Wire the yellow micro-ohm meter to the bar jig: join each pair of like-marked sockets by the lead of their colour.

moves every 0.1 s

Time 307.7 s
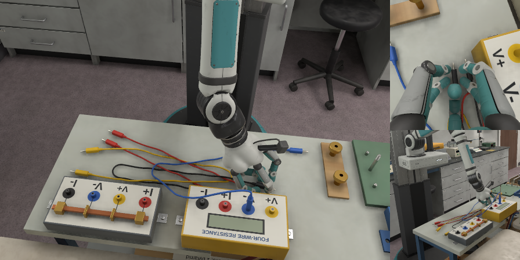C548 R544680367546586480412541474028t500474646i525492647m511515646r512483593l483494646e516534425

hold
R500500501500500500500m499501501l499500501
Rm498501502l498501502
Rl497501502
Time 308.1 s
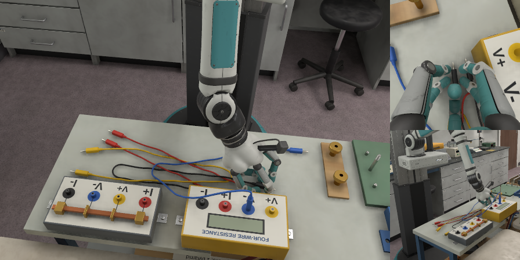C548 R544680367546586480412541474027t500474646i525492647m511514647r512483593l483494647e517535425

Rm492493499l509505499
Rm489487492l515506493
Rm490489492
R500499501m492494494l508505495
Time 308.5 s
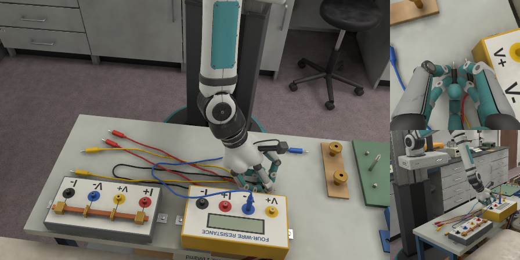C548 R544681367546586480412541474023t500474646i525492647m507508646r512483593l489495646e517535425

Rl507507495
hold
Rl507506495
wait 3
Rm489485488l517506489
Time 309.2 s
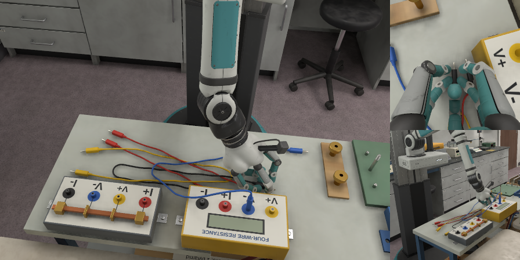C548 R544680367546586480412541474023t500474646i525492647m507510646r512483593l488496646e517535425

hold
hold
Rm488488490l515509490
Rl514510490
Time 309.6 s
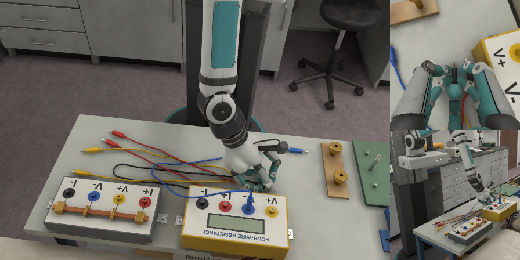C548 R544680367546586480412541474023t500474646i525492647m508507645r512483593l490493645e517535425

Rm487489490
hold
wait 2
R500485501498498502500
R499471501496496504500
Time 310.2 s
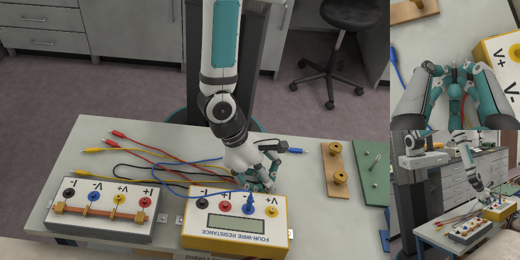C548 R544679367545587479412539473023t500474646i525492647m508507645r512483593l490494645e517533426

R496460501494493506500
R491457502493491509500
R483462501492491511500
R477471500492491513500
